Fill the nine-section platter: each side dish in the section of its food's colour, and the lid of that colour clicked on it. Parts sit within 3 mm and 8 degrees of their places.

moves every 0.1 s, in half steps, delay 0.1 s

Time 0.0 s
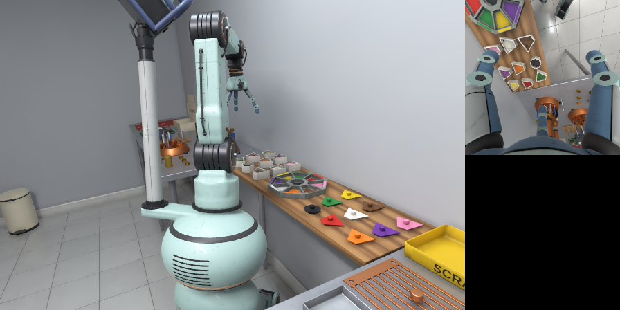C517 R501548567500600499407500537142t500418647i571541647m429541647e483474484

hold
B500503500
B501509500
B503516500
B503517500
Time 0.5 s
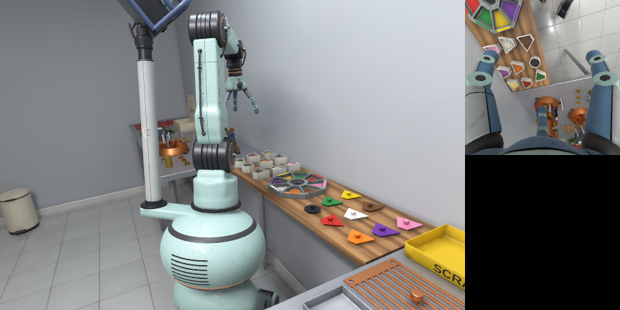C517 R499548568500600499407500537142t500418647i571541647m429541647e480474485

B502512500
hold
hold
hold
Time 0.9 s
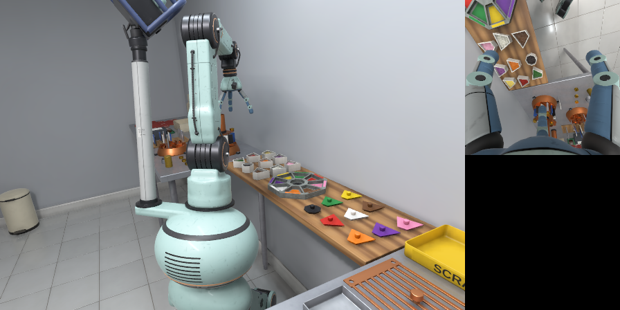C517 R495548570500600499407500537142t500418647i571541647m429541647e477474487

hold
hold
hold
hold
Rt500511500i491495500m509495500
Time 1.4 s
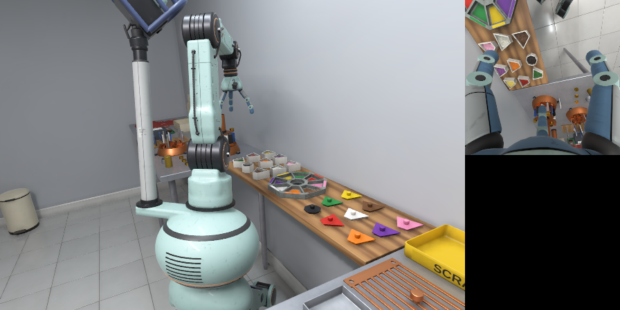C517 R496548570500600499407500537142t500418647i571541647m429541647e478474487

R500500502500504500500t500512500i490494500m510494500
R501500508500508500500t500511500i491495500m509495500
R500502514500514500500t500499501i505503500m495503500
R501506522500524500500t500488500i510506500m490506500
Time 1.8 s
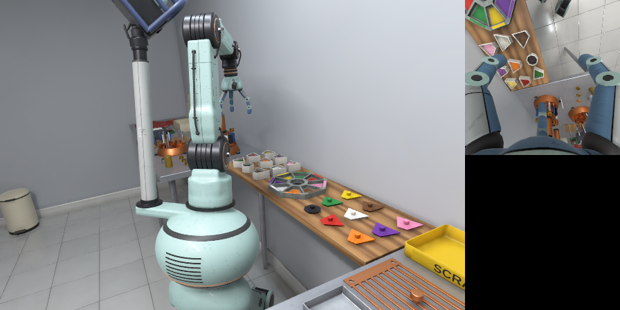C517 R496548572500600499409500542127t500430647i562536647m438536647e478474489

R502512529500532500500
R501524535500540500500
R501534536502544500500
R503548539502546500500
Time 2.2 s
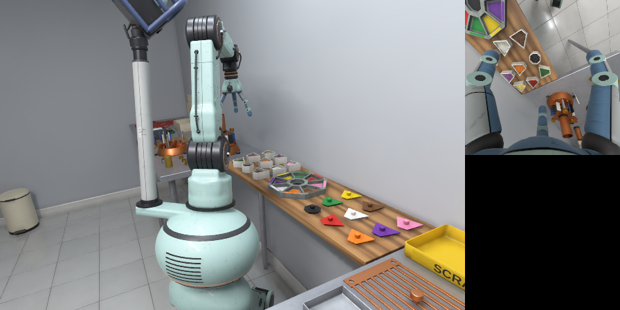C517 R496553579500600499425500566142t500418647i571541647m429541647e479475496

R502560541500548500500t500506500i495497500m505497500
R502570543500548500500t500512500i489494500m511494500
R502576543502546500500
R502580541502548500500t500509499i492495499m508495499
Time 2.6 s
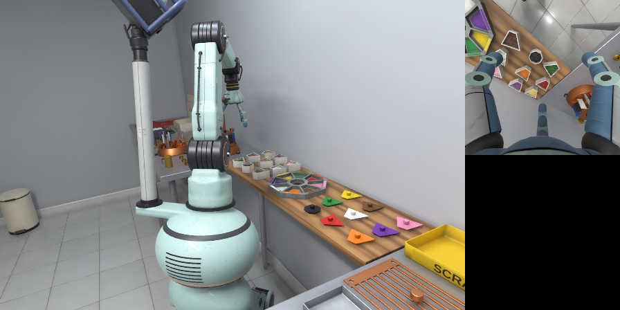C517 R497566587500600499449501586130t500427647i563537648m437537648e481477505

R502580541502548500500t500506499i492495499m508495499
R502580541502546500500t500506500i491495500m509495500
R502582541500548500500t500506500i490494500m510494500
R502582543500548500500t500507500i490494500m510494500
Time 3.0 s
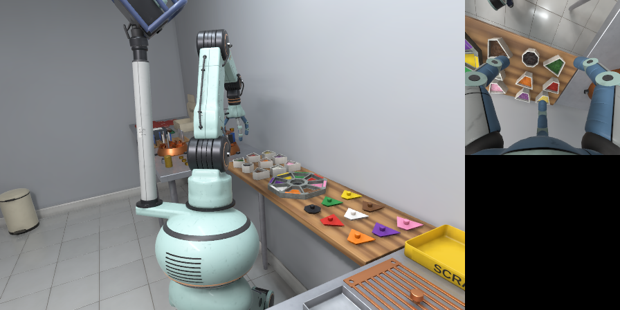C517 R497583596500600499483500599109t500435647i553531647m447531647e483482518

R502580543502546500500t500508500i490494500m510494500
R502574541502546500500t500508500i490494500m510494500
R501568538502546500500t500508500i490494500m510494500
R501558535502540500500t500508500i496498500m504498500
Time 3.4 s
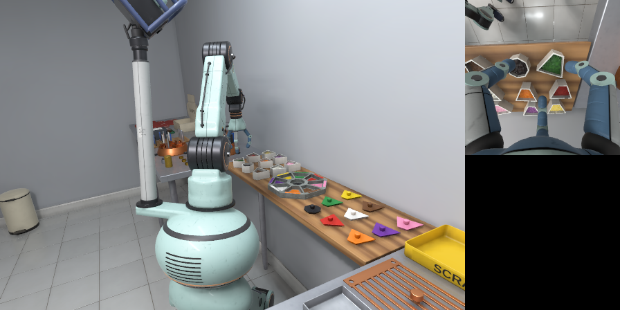C517 R498601605500600499520501598084t500445647i541524647m459524647e486491532

R502546529502534500500t500508500i495497500m505498500
R501532522502526498500t500511500m503498500
R500522516500518498500t500503500i493496499m507496499
R501512508500510500500t500514497i479488493m521488493
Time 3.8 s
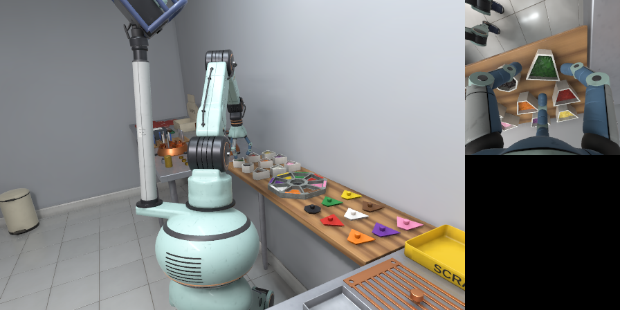C517 R498610611500600500542500591068t500456647i536520647m464521647e487498540

R501506504500506500500t500504499i495497499m505497499
Rt500502500i505503501m495503501
hold
hold
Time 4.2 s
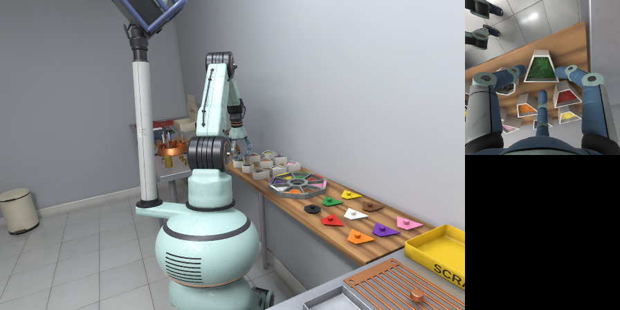C517 R498611612500600500546500589056t500461646i530517646m470517646e487499542

hold
R498506498
R497512495502500502500
R497526495
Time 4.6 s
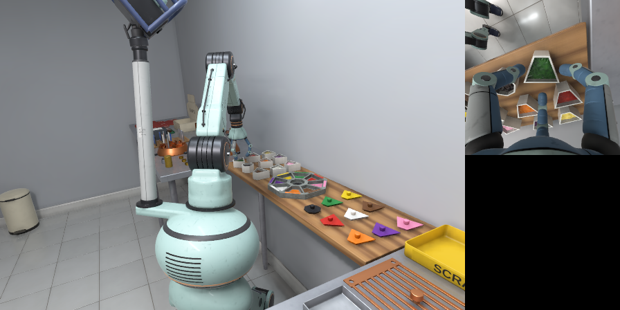C517 R498612612500600500546500589063t500460646i534520646m466520646e487499542

R498536498
R498532500t500503500i495497499m505497499
R498518500t500502500i499499500m501499500
R500508500t500503500i496498500m504498500
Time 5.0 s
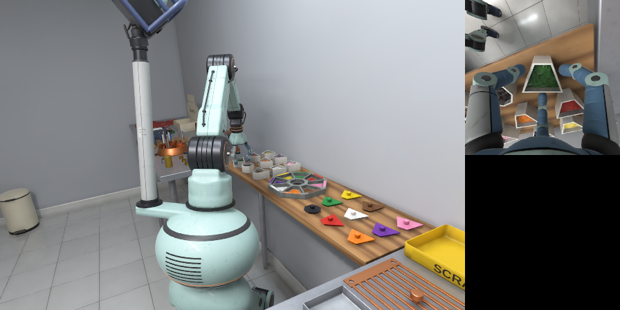C517 R497619611499600500546500589058t500462646i532518646m468518646e487502545

Rt500500501i501501501m499501501
R500500500
Rt500505500i496497500m504497500
Rt500513500i490494500m510494500
Rt500513500i489494500m511494500
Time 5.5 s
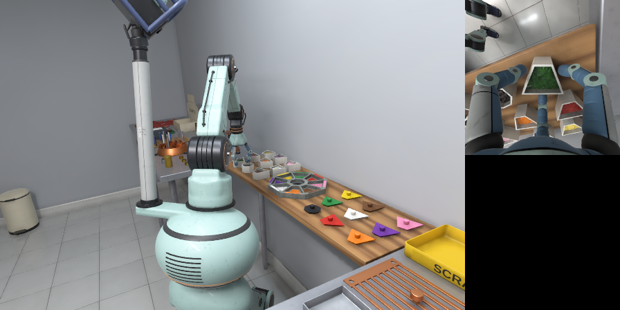C517 R497619611499600500546500589058t500463647i532518647m468519647e487502545

Rt500502499i497499499m503499499
Rt500503497i493496496m506496496
Rt500507496i489493495m510493495
Rm510494496
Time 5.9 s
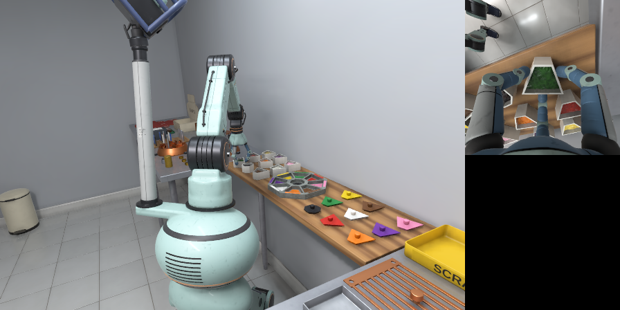C517 R497619611499600500546500589048t500468647i528516647m473516647e487502545

Ri491494497
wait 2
R500490500
R500478500
R502456498500498500500
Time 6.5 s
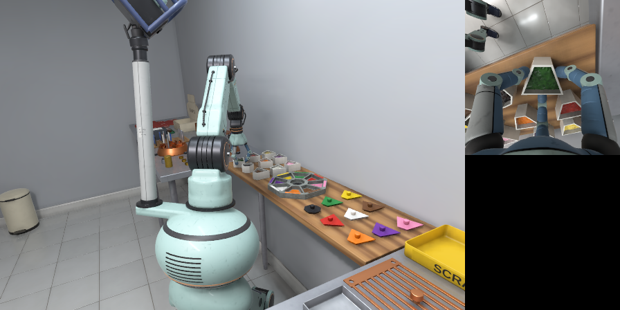C517 R497618611499600500546500589047t500469646i527515646m473515646e487502544

R505440495500496500500
R523444479500490500500
R544462462500480500500
R567480441500466500500
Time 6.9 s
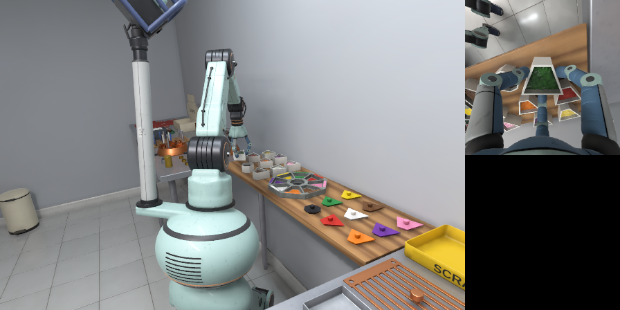C517 R499608609499600501542500591047t500469646i527515646m473515646e487496539

R583494425498458498500
R591502416498456498500
R591504416500454500500
R591502416498454500500
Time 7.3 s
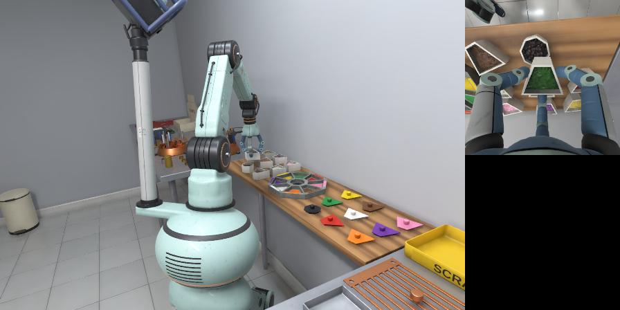C517 R516605594499600501515499599047t500469646i527515646m473515646e492490529

R590502418498454498500
R593504416498454498500
R593504416498454498500
R593504414498454498500
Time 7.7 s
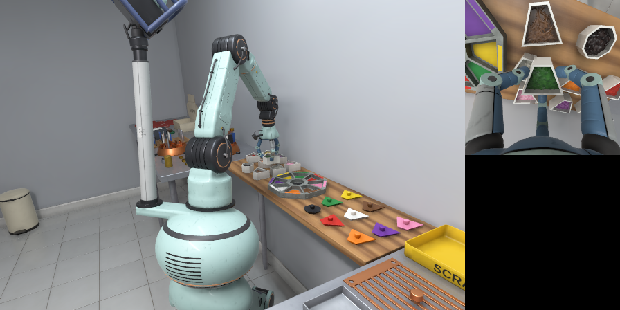C517 R535606576499600501480499598047t500469646i527515646m473515646e498488522

R588502418498456498500
R586502421498456498500
R579502428498460498500
R556502449498472498500
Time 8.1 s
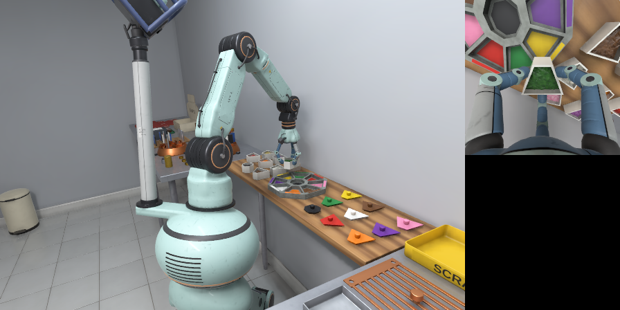C517 R555607558499600500449499586047t500469646i527515646m473515646e505487517

R528502474498484500500
R512500490
hold
R500500500500500498500
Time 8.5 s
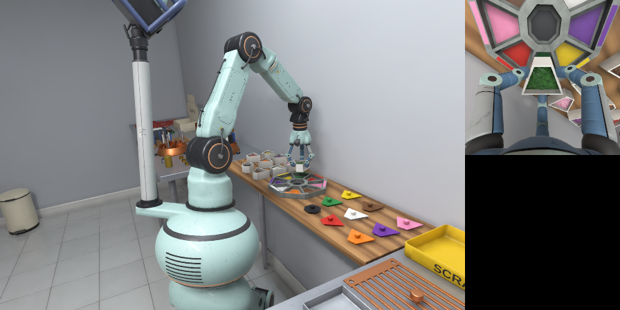C517 R563607550499600500437499578047t500469646i527515646m473515646e508488515

hold
hold
R498502502
R495508503500502500500i491493497m509496497
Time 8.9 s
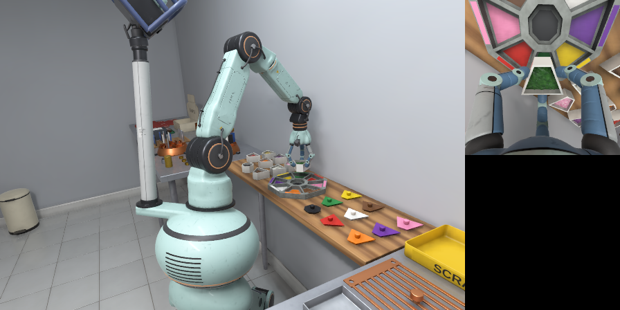C517 R563607550500600500437500577047t500469646i527515646m473515646e508488515

R495516503
R498522502
R500524500
R500526500
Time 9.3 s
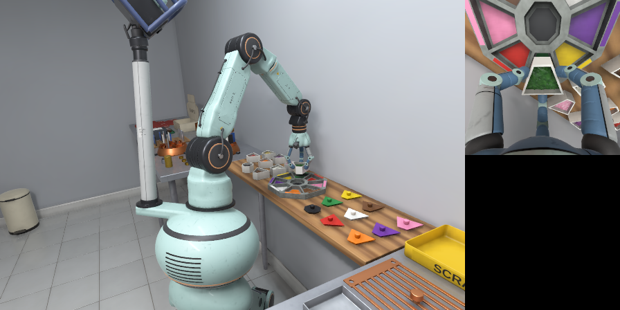C517 R562610551500600500437500578047t500469646i528515646m473516646e509489516

R500526500
R498524500
R498518500
R500510500
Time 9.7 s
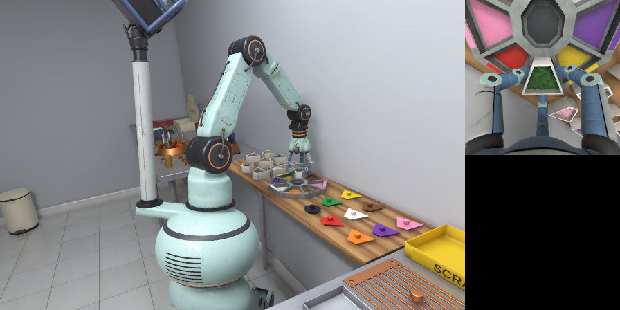C517 R562616551500600500437500578047t500469646i528515646m473516646e512492518

R500504500
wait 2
R500500500t500504499i495497498m504497499
R500498500t500501500i500500501m501500500
Rt500498500i502501500m498501500
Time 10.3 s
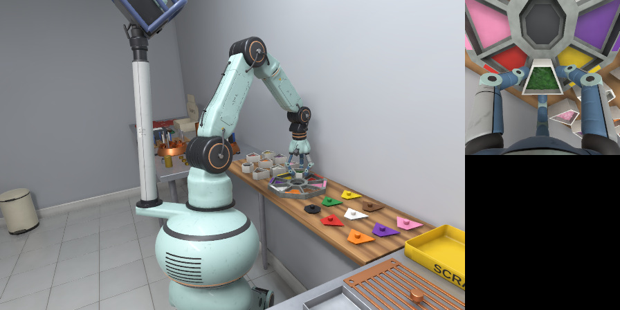C517 R562617551500600500437500578047t500468646i528515646m473516646e512492518

Rt500496500i504502500m497502500
Rt500495500m496502500
Rt500497500i503502500
Rt500498500
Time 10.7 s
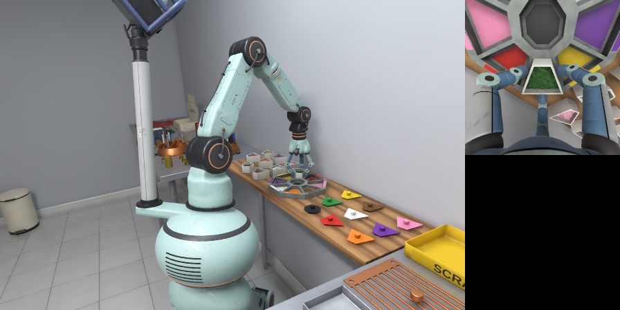C517 R562617551500600500437500578055t500464646i531517647m470518646e512492518

R500498500t500496500i504503500m496502500
R500490500m496502500
R500480500t500495500i505503500m495503500
R500468500t500491500i508505500m491505500
R500464502
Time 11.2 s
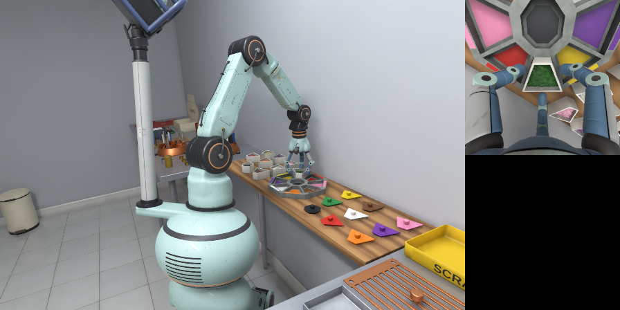C517 R562615551500600500437500578065t500459646i535520647m465520646e511491517

R497474506t500494500
R492490513500502500500
R476498539500504500500
R458500567500506500500
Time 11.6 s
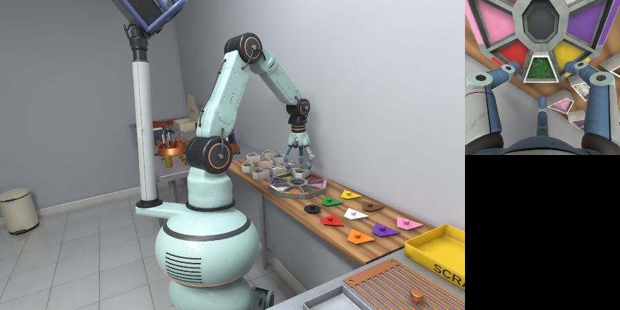C517 R561609553500600500438500579081t500451646i542524647m458524646e508489517

R445500587500506500500
R440500597500506502500
R437500602502508502500
R437500602502508500500
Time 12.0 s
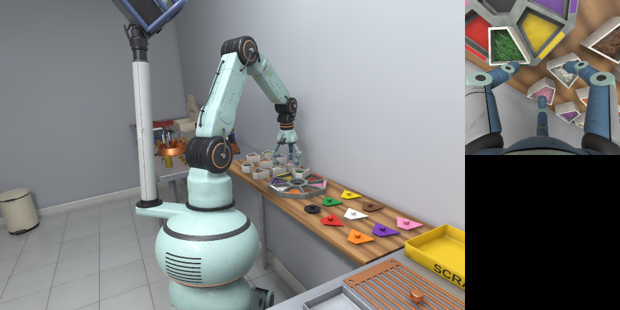C517 R551609569500600499441500581081t500451646i542524647m458524646e505490522

R435500602502508500500
R435500602502508500500
R437500602502508500500
R435500604502508502500
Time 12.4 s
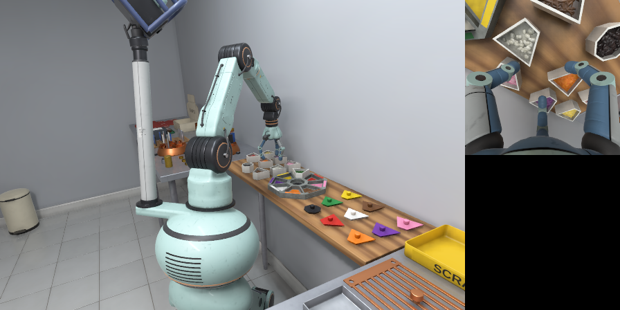C517 R537609591500600500447500585081t500451646i542524647m458524646e501495532

R437500602502508502500
R438502598500508500500
R445502587500506500500
R453502576502506500500
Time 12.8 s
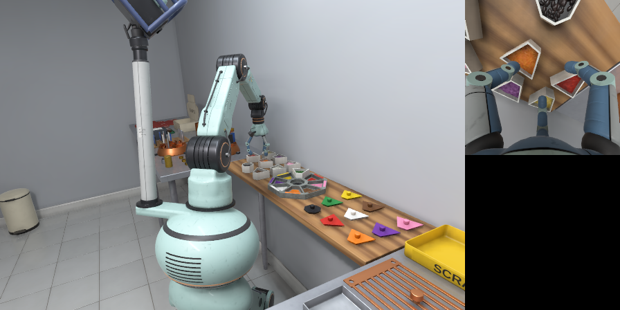C517 R523609614500600499452501588081t500451646i542524647m458524646e497504544

R471504546
R485508522
R497506508
hold
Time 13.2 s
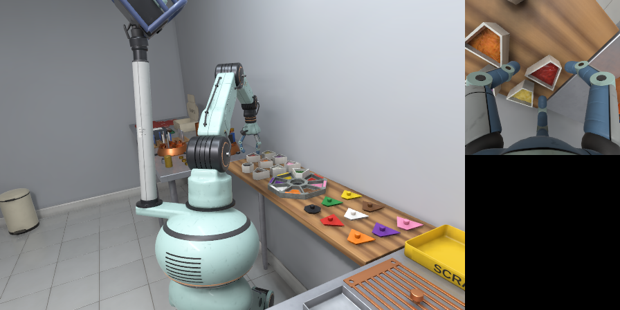C517 R516610625500600500455501589081t500451646i542524647m458524646e495510550

hold
hold
R500506498
R500516498500502500500
R500530498
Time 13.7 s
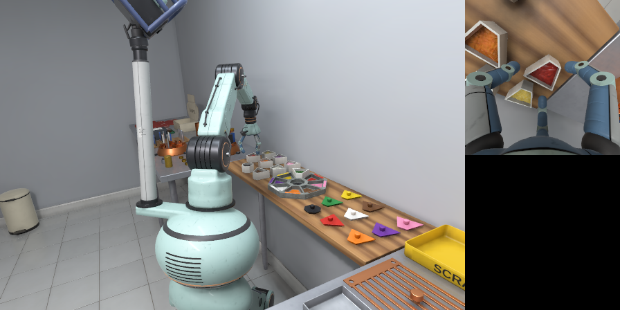C517 R516611625500600500455500589081t500451646i542524647m458524646e495511551

R500538500t500501500i499500500m501499500
R500532500t500505500i494497500m506497500
R498522500t500501500i499500500m501500500
R500510500t500505500i494497500m506497500
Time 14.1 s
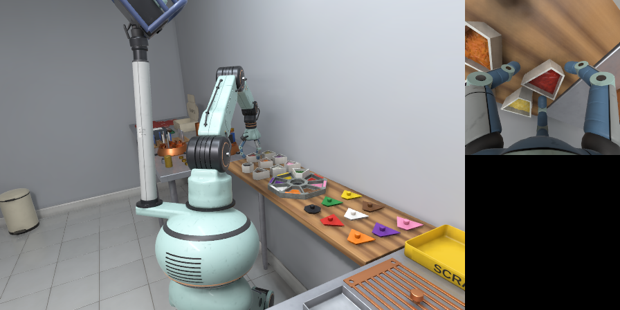C517 R516618625500600500455500589079t500452647i541524647m459523646e495514552

Rt500499500i502501500m498501500
hold
Rt500506500i495497500m505497500
Rt500512500i490494500m510494500
